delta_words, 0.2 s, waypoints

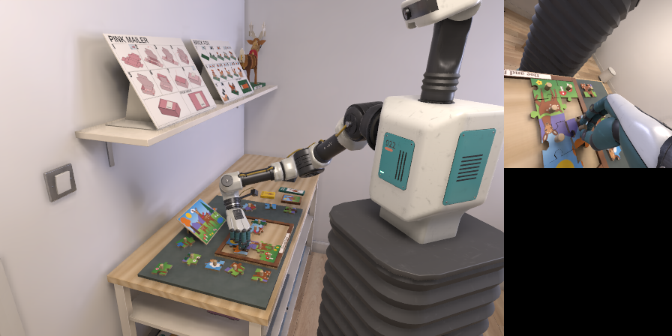R -29 690 995, -3 100 -9, 42 -7 -90, 2, tips 15 37 124, 25 57 126, 7 53 126, -10 42 59, -21 40 54. Base. Camera 742, 0 36 93, 100 -1 0

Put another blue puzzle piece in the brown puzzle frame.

R down 2 near 2 tipaway 2 tipright 1 close 2t503507498i499494498m500499499r500499501l500500500
